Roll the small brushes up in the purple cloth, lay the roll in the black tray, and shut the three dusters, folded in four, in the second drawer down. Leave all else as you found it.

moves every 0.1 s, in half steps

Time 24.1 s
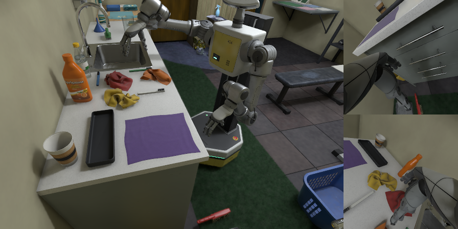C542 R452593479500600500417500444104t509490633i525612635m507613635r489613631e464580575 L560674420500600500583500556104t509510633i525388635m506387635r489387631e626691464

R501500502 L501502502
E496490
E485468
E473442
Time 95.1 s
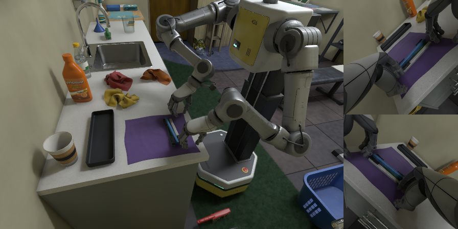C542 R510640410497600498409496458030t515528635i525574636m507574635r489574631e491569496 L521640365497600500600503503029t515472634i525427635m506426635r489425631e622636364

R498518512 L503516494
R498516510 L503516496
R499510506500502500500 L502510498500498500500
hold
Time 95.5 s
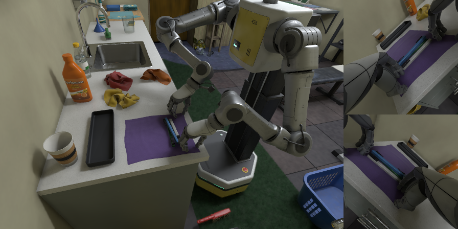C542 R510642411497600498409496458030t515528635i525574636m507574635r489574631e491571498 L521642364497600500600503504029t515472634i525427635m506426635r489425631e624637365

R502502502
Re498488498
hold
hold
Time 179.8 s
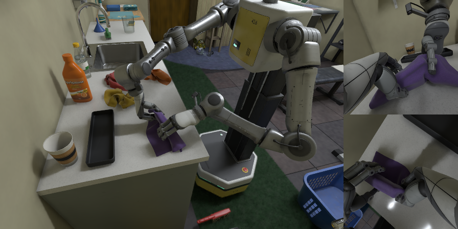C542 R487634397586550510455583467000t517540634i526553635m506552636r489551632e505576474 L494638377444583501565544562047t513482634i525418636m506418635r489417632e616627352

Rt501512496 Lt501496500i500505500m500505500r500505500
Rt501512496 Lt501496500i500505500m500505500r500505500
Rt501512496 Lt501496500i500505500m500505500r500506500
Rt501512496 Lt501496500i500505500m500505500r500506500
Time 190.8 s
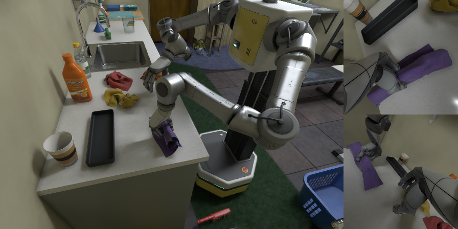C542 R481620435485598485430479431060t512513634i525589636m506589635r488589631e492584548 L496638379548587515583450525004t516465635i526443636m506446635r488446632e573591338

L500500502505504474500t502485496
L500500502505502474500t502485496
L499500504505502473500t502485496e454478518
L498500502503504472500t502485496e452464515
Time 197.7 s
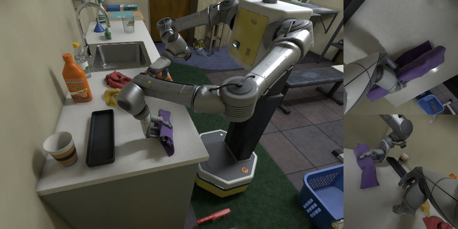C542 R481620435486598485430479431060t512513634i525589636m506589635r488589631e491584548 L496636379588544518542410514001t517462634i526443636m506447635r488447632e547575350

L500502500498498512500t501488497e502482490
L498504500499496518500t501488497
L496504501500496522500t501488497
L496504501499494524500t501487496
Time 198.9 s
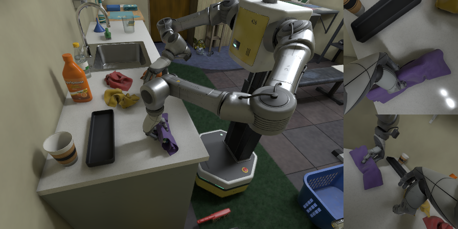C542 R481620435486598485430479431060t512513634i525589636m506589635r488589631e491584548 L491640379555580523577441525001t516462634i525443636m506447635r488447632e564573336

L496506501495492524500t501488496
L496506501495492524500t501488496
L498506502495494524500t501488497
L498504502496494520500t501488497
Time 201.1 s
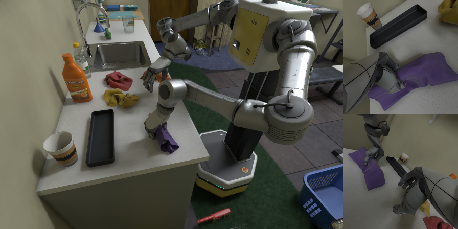C542 R481620435486598485430479431060t512513634i525589636m506589635r488589631e491584548 L488641379527595517589468534007t516462634i525440636m507439635r488438632e574577332

L504498503491500515500t498511501i499484499m500488500r500492499
Lt499505500m500492500r500496498
L502502502498500502500i500498499
Li500501500
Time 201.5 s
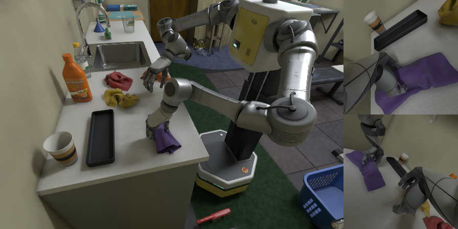C542 R481620435486598485430479431060t512513634i525589636m506589635r488589631e491584548 L488641379521597513590476535031t515472634i525424635m507426635r488427631e576578331

Li500502500
Lm500501500
hold
hold
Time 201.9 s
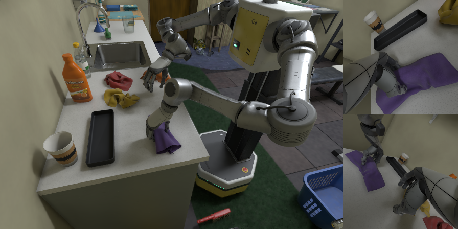C542 R481620435486598485430479431060t512513634i525589636m506589635r488589631e491584548 L488641379521597513590476535031t515473634i525426635m507426635r488426631e576578331

L500498502497504507500t500502500i500498500m500497500r500497500
L500496502493506513500t499506500i500494500m500494500r500494500
L500496500494504509500t499509500i500491500m500491500r500491500
L502498502t498510500i500490500m500490500r500490500
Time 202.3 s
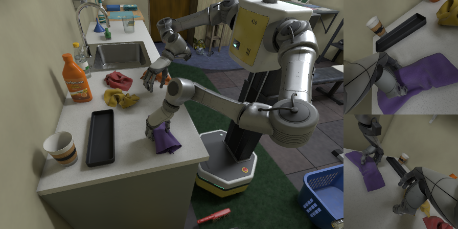C542 R481620435486598485430479431060t512513634i525589636m506589635r488589631e491584548 L488640378516598510593482533041t514478634i525420635m507421635r488420631e578579331

Lt498510500i500490500m500490500r500490500
hold
hold
hold
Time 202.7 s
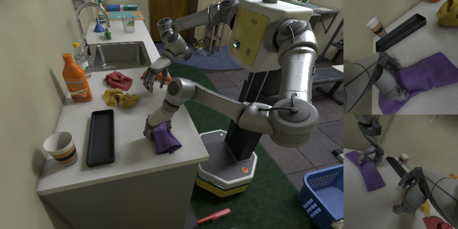C542 R481620435486598485430479431060t512513634i525589636m506589635r488589631e491584548 L488640378516598509593482533061t512488634i525411635m507411635r488410631e578579331

hold
hold
L502492502497502504500
L502480502497502506500
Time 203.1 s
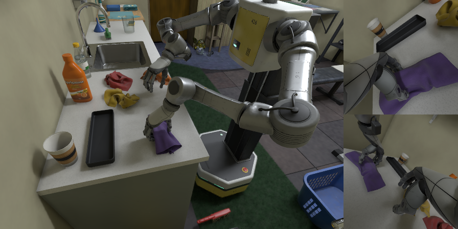C542 R481620435486598485430479431060t512513634i525589636m506589635r488589631e491584548 L488639378514599508593484533061t512488634i525410635m507411635r488410631e578579331

L502468502495504507500e499478494
L504462503492504509500e499474494
L507462503491504513500
L513466505491504517500
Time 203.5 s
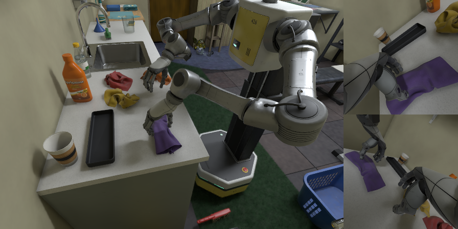C542 R481620435486598485430479431060t512513634i525589636m506589635r488589631e491584548 L488631378506600503595493531061t512488634i525410635m507411635r488410631e579575329

L522472504492504521500
L526476503491504525500
L530482504493504527500
L532484504492502529500
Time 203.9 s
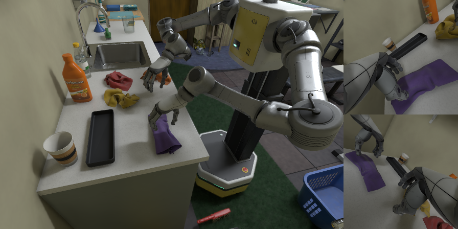C542 R481620435486598485430479431060t512513634i525589636m506589635r488589631e492584548 L493626378488599497595512528061t512488634i525410635m507411635r488410631e587576327

L532484504492502529500
L530484504491504527500
L529486506493504527500
L529486506493502527500e540512495
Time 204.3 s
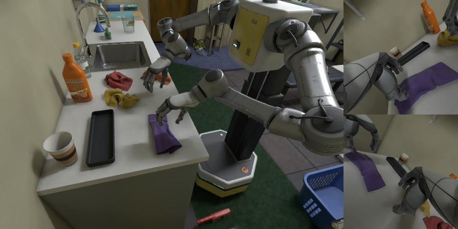C542 R481620435486598485430479431060t512513634i525589636m506589635r488589631e492584548 L498622379468594492591533525061t512488634i525410635m507411635r488410631e597580325

L526490505493502523500
L518494503495502517500
L509498504
hold
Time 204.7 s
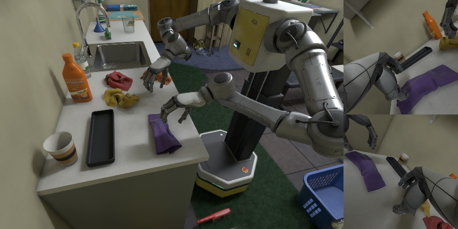C542 R481620435486598485430479431060t512513634i525589636m506589635r488589631e491584548 L500620379459591489588543523061t512488634i525410635m507411635r488410631e603582325

L502502502
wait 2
Lt501491501i501489499m500495501r500499500
Lt507460498i502469494m500478501r500487501
Lt512434487i503447479m499452495r497464495
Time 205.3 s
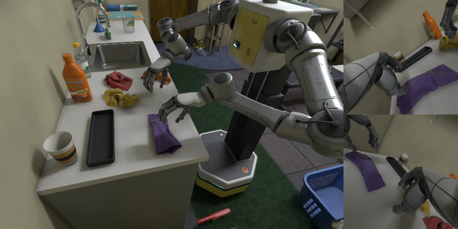C542 R481620435485598485430479431060t512513634i525589636m506589635r488589631e491584548 L500620379459591489588542523056t516465635i526388632m507396637r488402632e603582325

Lt516421466i503451473m498438480r495454488
Lt512443467i501472481m498455479r494452476
Lt506473480i501490491r495470480
Lt501494495i500494494m500490491r498486489
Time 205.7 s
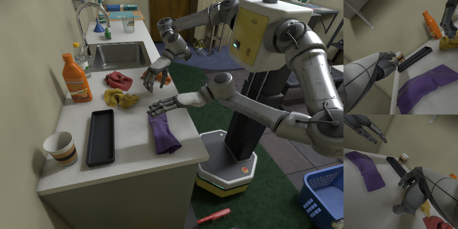C542 R481620435486598485430479431060t512513634i525589636m506589635r488589631e491584548 L500620379459591489588542523037t530398604i528349609m505341616r481347609e603582325

Lt501497497m500494494r499494494
L504502503m500495495
L505508505500500498500
L509518508501500494500
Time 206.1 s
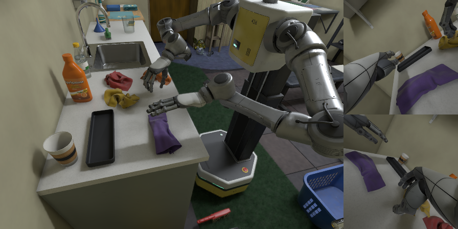C542 R481620435486598485430479431060t512513634i525589636m506589635r488589631e491584548 L501621379460591490588541523039t530396601i528345605m505335610r481343605e603582325

L514530511502500490500
L520540512503500486500
L522542514505500485500
L520542514505500485500
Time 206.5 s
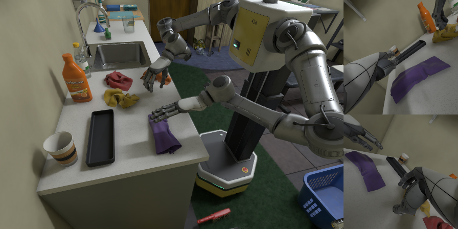C542 R481620435486598485430479431060t512513634i525589636m506589635r488589631e491584548 L505629382469595492592532524039t530396601i528345605m505335610r481343605e603585326

L520542514503500486500e489502502
L518544512503500486500
L516544511502500488500
L513546509502500490500
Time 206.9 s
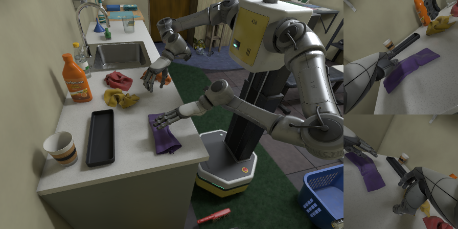C542 R481620435486598485430479431060t512513634i525589636m506589635r488589631e491584548 L509639384478597494594523524039t530396601i528345605m505335610r481343605e602587326

L509538506501500494500
L506528503
L503516505
hold
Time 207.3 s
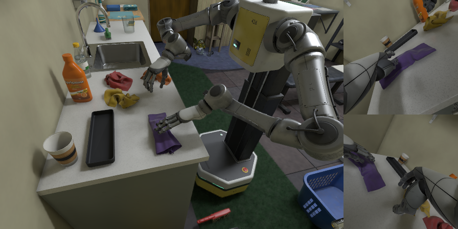C542 R481620435486598485430479431060t512513634i525589636m506589635r488589631e491584548 L509644384480598495595521525039t530396601i528345605m505335610r481343605e603590328

L502500502
hold
hold
L502504502
L502506502
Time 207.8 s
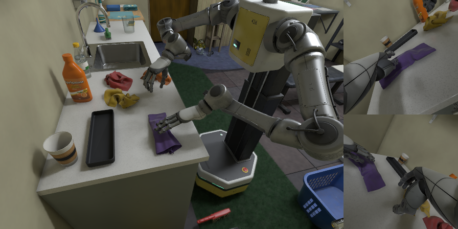C542 R481620435486598485430479431060t512513634i525589636m506589635r488589631e491584548 L509644384480598495595521525039t530396601i528345605m505335610r481343605e603590328

L500508502
L500508502
L502508502
L504508503
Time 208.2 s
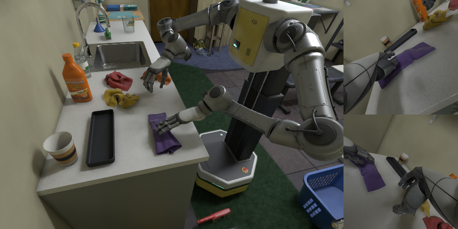C542 R481620435486598485430479431060t512513634i525589636m506589635r488589631e491584548 L509645384480598495595521525039t530396601i528345605m505335610r481343605e603591328

L502508500
L502508500
L502508502500498500500
L502508502
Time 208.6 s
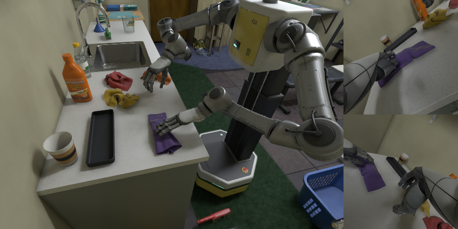C542 R481620435486598485430479431060t512513634i525589636m506589635r488589631e491584548 L509647384480598495594521525039t530396601i528345605m505335610r481343605e603592328

L502508502
L502508502
L502508502
L502508502
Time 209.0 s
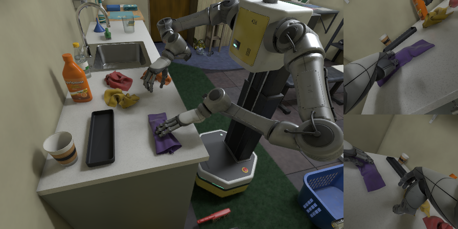C542 R481620435486598485430479431060t512513634i525589636m506589635r488589631e491584548 L509648384480598494594521525039t530396601i528345605m505335610r481343605e604593329

L502508502
L502508502
L500508502
L502508502
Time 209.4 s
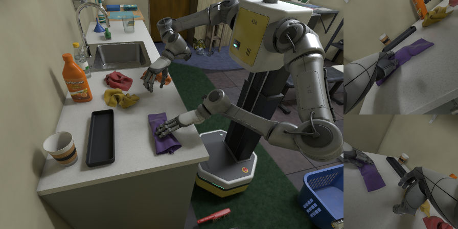C542 R481620435486598485430479431060t512513634i525589636m506589635r488589631e491584548 L509650384480598495594521525039t530396601i528345605m505335610r481343605e604594329

L502508502
L502508500
hold
hold
L502500502
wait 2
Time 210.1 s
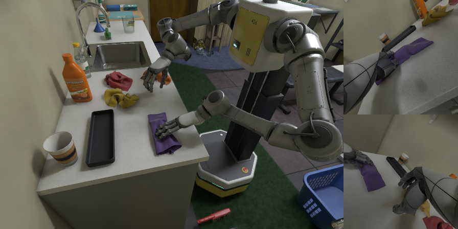C542 R481620435486598485430479431060t512513634i525589636m506589635r488589631e491584548 L509651384480598495594521525039t530396601i528345605m505335610r481343605e604595329

L506500503
L511500506e497490495
L515500507e499490496
L515502505e503494496
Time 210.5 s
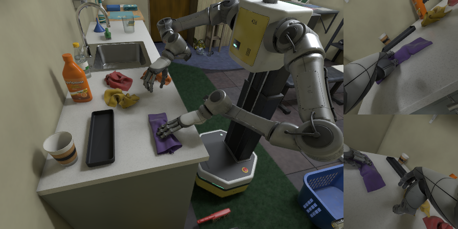C542 R481620435486598485430479431060t512513634i525589636m506589635r488589631e491584548 L511651385479598494594521525039t530396601i528345605m505335610r481343605e604594329

L513502505500500498500e505496497
L513502505
L513500505
L515500505
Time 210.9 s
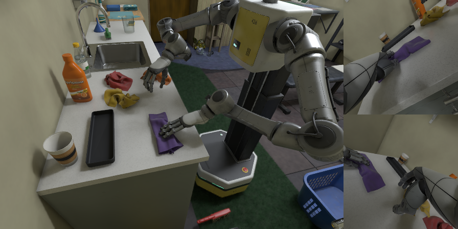C542 R481620435486598485430479431060t512513634i525589636m506589635r488589631e491584548 L514651385480598495595520525039t530396601i528345605m505335610r481343605e606594329

L515500507
L513500507
L513502505
L513502505
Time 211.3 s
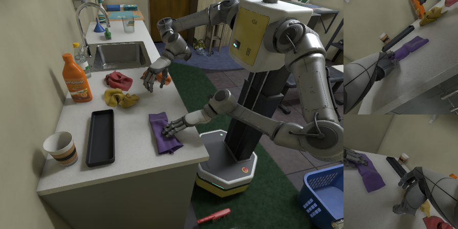C542 R481620435486598485430479431060t512513634i525589636m506589635r488589631e491584548 L517651386480598495595520525039t530396601i528345605m505335610r481343605e608594329

L515502505
L515500505
L513500505
L513500507
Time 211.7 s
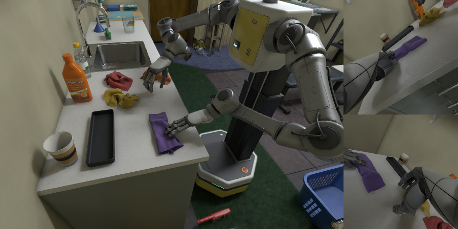C542 R481620435486598485430479431060t512513634i525589636m506589635r488589631e491584548 L519651387480598495595520525039t530396601i528345605m505335610r481343605e610595329

L513502507
L513502505
L509502504
hold
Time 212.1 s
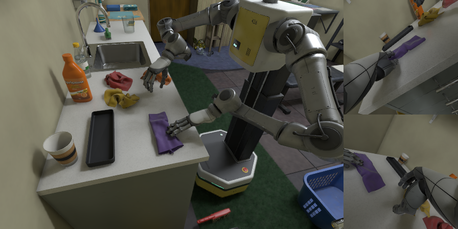C542 R481620435486598485430479431060t512513634i525589636m506589635r488589631e491584548 L521651388480598495595520525039t530396601i528345605m505335610r481343605e611595329

L502500502
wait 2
L498496502
L492490498500502498500
L486486497501502496500
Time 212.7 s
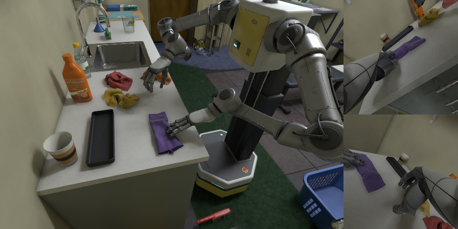C542 R481620435485598485430479431060t512513634i525589636m506589635r488589631e491584548 L521650387481598495595520525039t530396601i528345605m505335610r481343605e610594329

L480484496501502496500
L476486495501500496500e473480495
L474490495e473482495
L474494495e476488497
